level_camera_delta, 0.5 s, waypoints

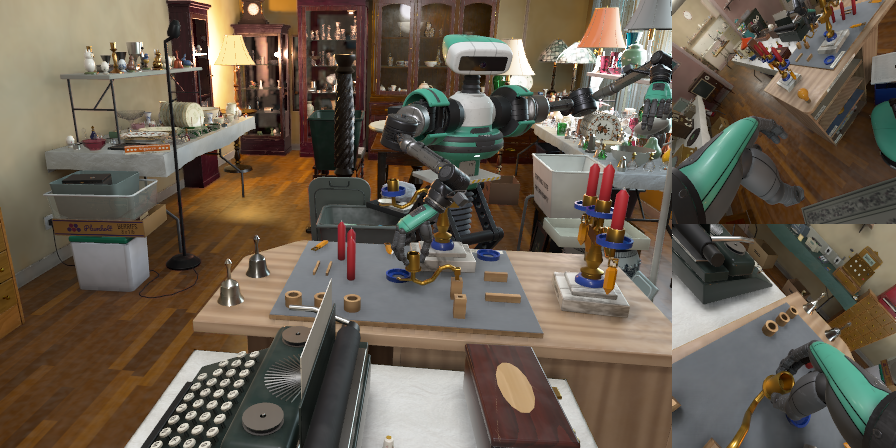R 192 495 1201, 4 100 -2, -99 3 -12, 24, tips 15 26 124, 23 65 125, 6 64 125, -10 43 56, -22 42 51. L 1041 237 1759, 2 100 3, 49 -4 87, 76, tips 15 -1 124, 24 -92 125, 6 -93 125, -10 -40 66, -21 -39 59. Base. Camera 609, 0 32 95, 100 0 0

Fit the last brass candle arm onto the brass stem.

R500486500500500500485t502526491i498487496m499488494r500500500l501499501 L500500501500500500499t500500500i500500500m500499500r500500499l500500500 B500500500
